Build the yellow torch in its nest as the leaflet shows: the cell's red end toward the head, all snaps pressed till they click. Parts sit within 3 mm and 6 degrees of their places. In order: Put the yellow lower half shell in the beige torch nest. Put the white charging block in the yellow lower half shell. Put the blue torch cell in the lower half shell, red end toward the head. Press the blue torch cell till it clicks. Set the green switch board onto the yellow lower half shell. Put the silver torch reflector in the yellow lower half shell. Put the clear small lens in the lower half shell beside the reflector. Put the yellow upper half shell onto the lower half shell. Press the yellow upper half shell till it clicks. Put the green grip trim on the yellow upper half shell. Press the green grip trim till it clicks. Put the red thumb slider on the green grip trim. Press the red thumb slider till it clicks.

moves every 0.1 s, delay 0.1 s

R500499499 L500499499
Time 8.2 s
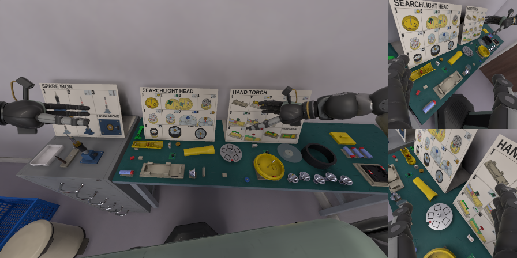C548 R571592358436560548557495582126t500425645i523574647m500574647r477574647e642579260 L413571332579546540559460430126t500576645i523426647m500426647r477426647e373500231 E493547

R500497499 L500497499
R500492499e500492500 L500493499e500493501
R500486499e500485500 L500486498e499486501
R500479498e500479500 L500479498e500480501
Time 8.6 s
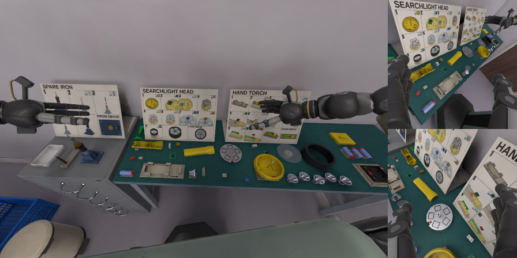C548 R571591358436560548557495582126t500425645i523574647m500574647r477574647e642580260 L413571332579547540559460430126t500576645i523426647m500426647r477426647e373501231 E493547

R500475498e501477501 L500475498e500479500
R500473499e501475502 L500473499e500478499
R500476499e501476501 L500476499e500479500
R500479499e500478500 L500479499e500480501
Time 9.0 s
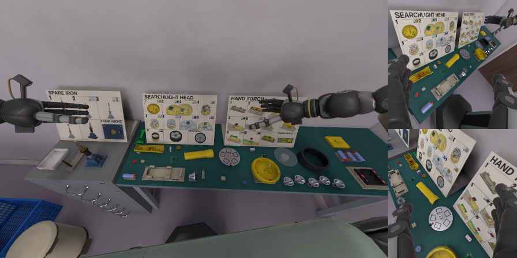C548 R571590358436560548557495582126t500425645i523574647m500574647r477574647e642579261 L413569332579547540559460430126t500576645i523426647m500426647r477426647e373501231 E493547

R500479499e500479500 L500479499e500480501
R500479499e500479500 L500479499e499480501
R500478499e500478500 L500478499e499480501
R500478499e500478500 L500478499e500479501
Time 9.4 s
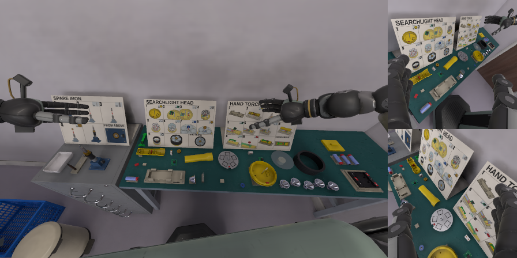C548 R571590358436560548557495582126t500425645i523574647m500574647r477574647e642579261 L413569332579547540559460430126t500576645i523426647m500426647r477426647e373501231 E493547

R501479499e500479500 L500479498e500479502
R501479498e500479500 L500480498e500480501
R500480498e500479500 L500480499e499481501
R500485499e499482499 L500484499e499482503
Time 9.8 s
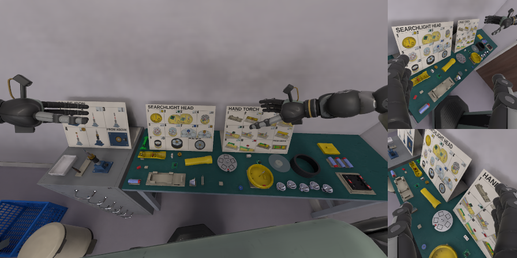C548 R571590357436560548557495582126t500425645i523574647m500574647r477574647e642579261 L413569332579547540559460430126t500576645i523426647m500426647r477426647e373501231 E493547

R500491499e499488499 L500491499e499487504
hold
hold
hold
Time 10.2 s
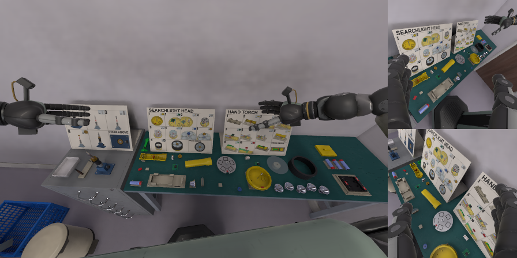C548 R571592358436560548557495582126t500425645i523574647m500574647r477574647e642579260 L413571332579547540559460430126t500576645i523426647m500426647r477426647e373500232 E493547

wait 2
L500499498i500498499r500498499
Li500491496r500491496
Li500483491r500483491
Li500481489r500481489
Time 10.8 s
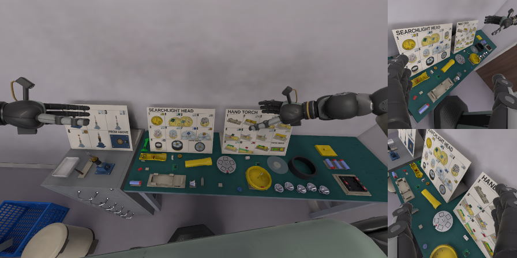C548 R571592357436560548557495582126t500425645i523574647m500574647r477574647e642579260 L413571332579547540559460430126t500576645i523423645m500426647r477423645e373500231 E493547

Li500481487r500481487
Li500486490r500486490
Li500492494r500492494
Li500497497r500497497
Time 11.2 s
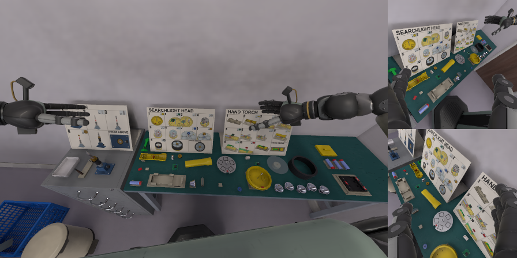C548 R571592358436560548557495582126t500425645i523574647m500574647r477574647e642579260 L413571332579547540559460430126t500576645i523401632m500426647r477401632e373500231 E493547

hold
hold
L500499499499499500500
L499499499498498499500
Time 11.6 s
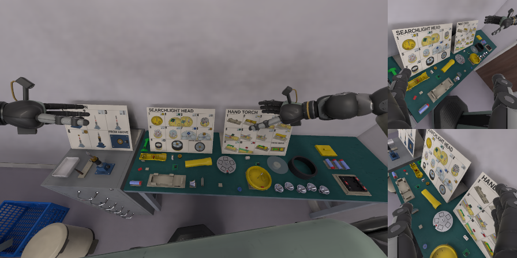C548 R571592358436560548557495582126t500425645i523574647m500574647r477574647e642579260 L413571332579547540559460430126t500576645i523398629m500426647r477398629e373500231 E493547

L497499499497497498500
L495500499495496497500
L495500500493495497500
L494500500491493496500
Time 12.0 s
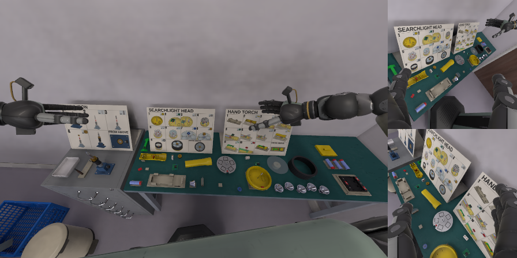C548 R571592358436560548557495582126t500425645i523574647m500574647r477574647e642579260 L412571332578547541561455435126t500576645i523398629m500426647r477398629e373501231 E493547

L493499500490492495500
L492500499489491495500
L491500499487490494500
L489500500486488493500
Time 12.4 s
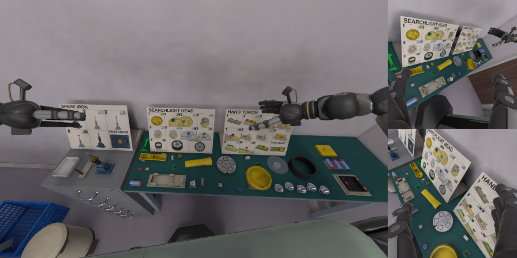C548 R571592357436560548557495582126t500425645i523574647m500574647r477574647e642579260 L409572333577548543564442450126t500576645i523398629m500426647r477398629e372502229 E493547

L488501501485487492500
L488501500483486491500
L487501500482485490500
L487501500481484489500
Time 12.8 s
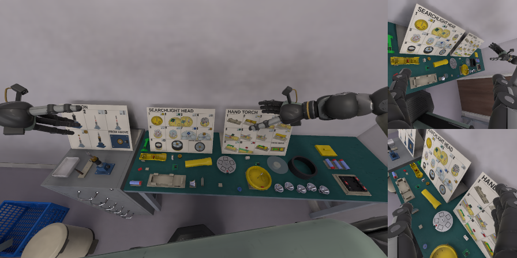C548 R571592358436560548557495582126t500425645i523574647m500574647r477574647e642579260 L404572334574549546563425479126t500576645i523398629m500426647r477398629e371504226 E493547

L486502499480483488500
L485501499479482487500
L485502499479481486500
L485502499478480485500
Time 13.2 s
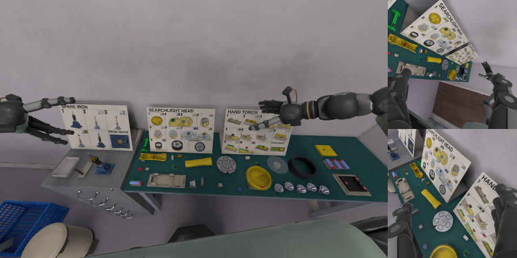C548 R571592358436560548557495582126t500425645i523574647m500574647r477574647e642579260 L397573334571551549549415518126t500576645i523398629m500426647r477398629e369507223 E493547

L485502499477479484500e497506495
L484503498476478483500e497506496
L484503498475477482500e497507495
L485503498475477481500
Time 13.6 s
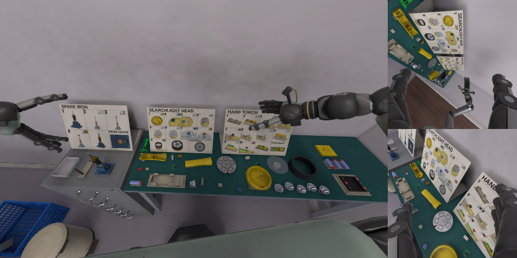C548 R571592358436560548557495582126t500425645i523574647m500574647r477574647e642579260 L391575334567552553516420558126t500576645i523398629m500426647r477398629e367511220 E493547

L486503498475477480500
L485504497475477480500
L486504496474476479500
L487504496474476478500
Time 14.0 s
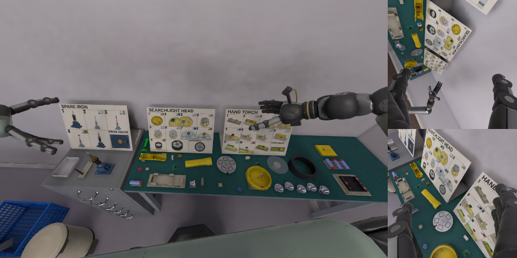C548 R571592358436560548557495582126t500425645i523574647m500574647r477574647e642579260 L384576334564554556471450581126t500576645i523398629m500426647r477398629e365515218 E493547

L487505497474476478500
L488505497474476478500e496510498
L488505496474475477500e497508498
L489505496474475476500e497509498
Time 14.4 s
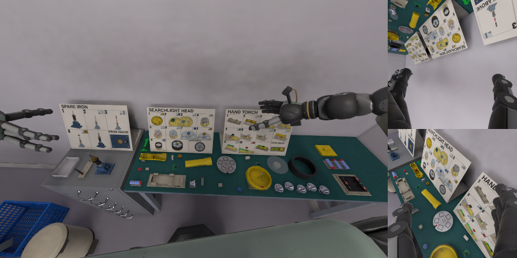C548 R571592358436560548557495582126t500425645i523574647m500574647r477574647e642579260 L378579333561555557433498574126t500576645i523398629m500426647r477398629e364520216 E493547

L490505496474475476500
L492505496475476477500
L492505496475476477500
L493505496475477477500
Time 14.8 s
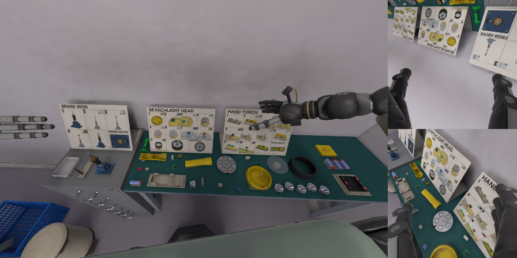C548 R571592358436560548557495582126t500425645i523574647m500574647r477574647e642579260 L373581332560556558420548536126t500576645i523398629m500426647r477398629e362525215 E493547

L494505496475477477500
L495505496476478477500
L496505496477479478500
L497505495477479478500
